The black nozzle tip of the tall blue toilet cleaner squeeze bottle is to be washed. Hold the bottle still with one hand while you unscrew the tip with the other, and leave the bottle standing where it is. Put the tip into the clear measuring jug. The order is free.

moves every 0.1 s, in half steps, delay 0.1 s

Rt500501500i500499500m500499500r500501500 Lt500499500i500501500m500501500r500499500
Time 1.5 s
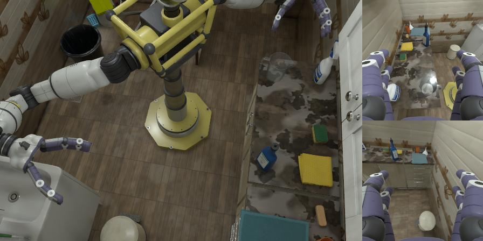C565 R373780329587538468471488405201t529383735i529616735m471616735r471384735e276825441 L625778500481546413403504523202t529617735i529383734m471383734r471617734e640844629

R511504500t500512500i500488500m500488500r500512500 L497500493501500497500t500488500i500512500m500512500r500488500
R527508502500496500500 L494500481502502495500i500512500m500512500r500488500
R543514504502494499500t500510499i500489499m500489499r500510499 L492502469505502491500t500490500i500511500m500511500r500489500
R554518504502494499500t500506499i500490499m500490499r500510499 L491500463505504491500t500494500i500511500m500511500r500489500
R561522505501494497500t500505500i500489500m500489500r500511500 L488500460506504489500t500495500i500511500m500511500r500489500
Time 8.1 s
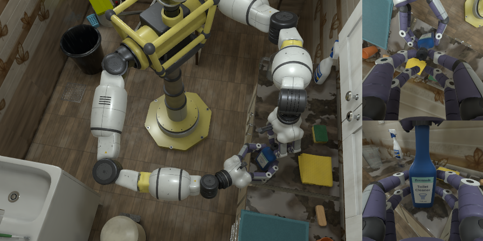C565 R583851362586521546547500412068t530454734i529548734m471551734r471450734e394831342 L591812365512599489478514596029t530526735i529472735m471482732r471517732e598763486

L499500507499470503500m500515493r500485493
L497500508498454505500m500514494r500486494
L494500511497444508500
L492502512497432510500
L490502513498422512500
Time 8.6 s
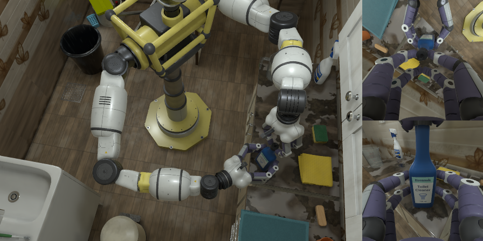C565 R583851362586521547548500412068t530454734i529548734m471551734r471451734e394831342 L590812367511599491448513584027t529525735i529473735m471490729r471510729e598763486

L483502511496414512500e496474506
L483500511496408512500e491440519
L482500509497406514500e486436519
L480500504497408514500e492466512
L480498499495406515500
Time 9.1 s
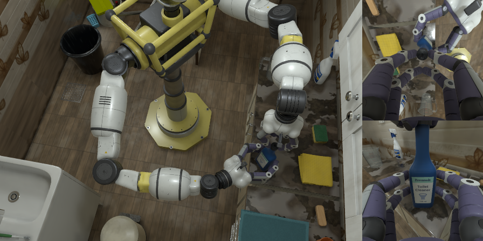C565 R583851363586521546547500412068t530454734i529548734m471551734r471451734e394831342 L585813370506600495402507520027t529525735i529473734m471490729r471510729e595754488

L479498496495408515500
L478498494495408515500
L478498489495408515500i500530488
L484496487495408515500
L487496484495406515500i500528490
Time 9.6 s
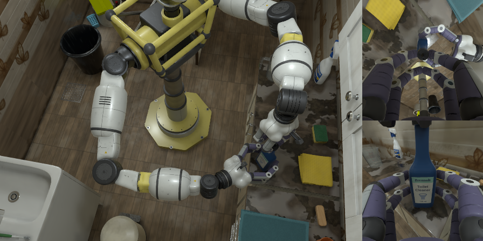C565 R583851362586521546547499412068t529454734i529548734m471551734r471451734e394831342 L580813369499600494422495437026t529527735i529475733m471490729r471510729e595752489

L490496480495410515500
L491496478493408514500e504486509
L495496478493408514500e505480513
L500494478493406514500e508482514
L506494478493404514500
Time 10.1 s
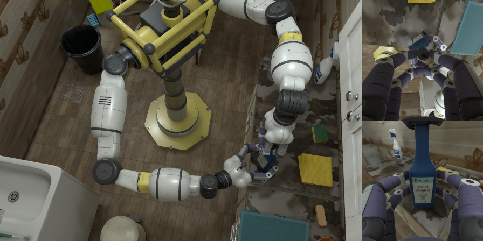C565 R583851362586521546547499412068t529454734i529548734m471551734r471451734e394831342 L577812364495599488500488401026t529528736i529476732m471490729r471510729e593749489

L511494478492402512500
L513494479492402512500t500474489i499526491
L517496482492404512500
L521496487494404511500
L522496491494402511500
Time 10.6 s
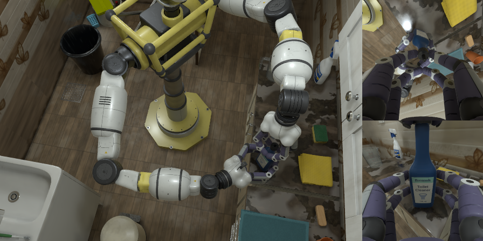C565 R583851362586521546547499412068t529454734i529548734m471551734r471451734e394831342 L579811358497598481580491441026t530527736i529476733m471490729r471510729e592746490

L524496495494402511500
L523498499496402510500
L523498503496402510500e483470507
L519498505496408510500
L519500509497416510500
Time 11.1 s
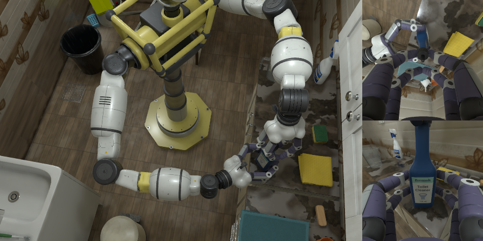C565 R583851363586521546547500412068t529454734i529548734m471551734r471451734e394831342 L586811357505598479596501529027t529526735i529474734m471490729r471510729e589740492

L515500509499430507500
L509500507498446505500
L507500506498460505500i499530489
L506500504499482503500
L503500501500496500500
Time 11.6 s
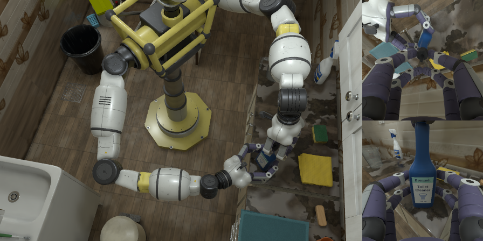C565 R583851362586521546547500412068t529454734i529548734m471551734r471451734e394831342 L589811359510598481561509579027t529525735i529473735m471490729r471510729e587736492

hold
hold
Lt500486494i500519493m500508496r500492496
L499500498499504498500t500498499i500503499m500502499r500498499
L495496498496520491500t500502500i500498500m500498500r500502500
